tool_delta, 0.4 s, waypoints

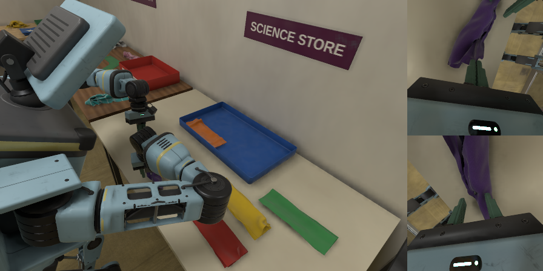R -194 676 618, -6 98 21, 96 0 28, 43. L -249 617 767, 2 95 -31, -78 -18 -60, 2. Base. Camera 714, 1 62 79, 100 -2 0

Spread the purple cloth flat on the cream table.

R500500500500500500494 L500500500500500500501 B500500500
